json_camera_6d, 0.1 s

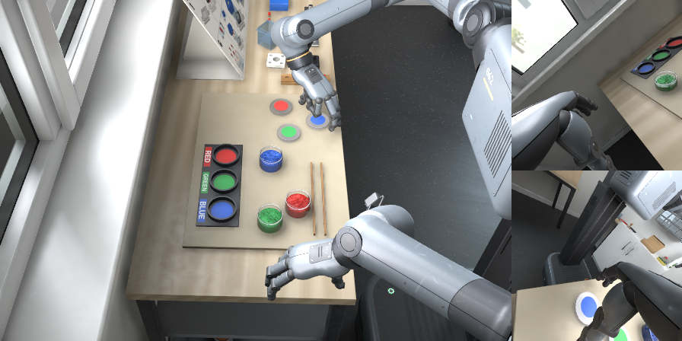R 160 -149 1463, 1 67 74, 64 56 -52, 96, tips 16 -13 122, 29 107 123, 6 105 125, -13 40 67. L 91 197 1026, -1 65 76, 100 6 -5, 96, tips 17 13 122, 29 -106 123, 6 -107 125, -18 -107 121. Camera 1818, 0 -65 -76
{"right": {"position": [0.160, -0.149, 1.463], "rotation": [0.764, -0.483, 0.427, 0.645, 0.564, -0.516], "gripper": 0.096, "thumb": [0.016, -0.013, 0.122], "index": [0.029, 0.107, 0.123], "middle": [0.006, 0.105, 0.125], "ring": [-0.013, 0.040, 0.067]}, "left": {"position": [0.091, 0.197, 1.026], "rotation": [0.078, -0.754, 0.652, 0.997, 0.064, -0.046], "gripper": 0.096, "thumb": [0.017, 0.013, 0.122], "index": [0.029, -0.106, 0.123], "middle": [0.006, -0.107, 0.125], "ring": [-0.018, -0.107, 0.121]}}

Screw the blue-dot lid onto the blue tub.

{"right": {"position": [0.161, -0.148, 1.464], "rotation": [0.764, -0.483, 0.427, 0.645, 0.564, -0.516], "gripper": 0.096, "thumb": [0.017, -0.011, 0.123], "index": [0.029, 0.103, 0.124], "middle": [0.006, 0.105, 0.124], "ring": [-0.013, 0.040, 0.066]}, "left": {"position": [0.091, 0.198, 1.026], "rotation": [0.077, -0.754, 0.652, 0.997, 0.063, -0.045], "gripper": 0.096, "thumb": [0.017, 0.013, 0.122], "index": [0.029, -0.106, 0.123], "middle": [0.006, -0.107, 0.125], "ring": [-0.018, -0.107, 0.121]}}
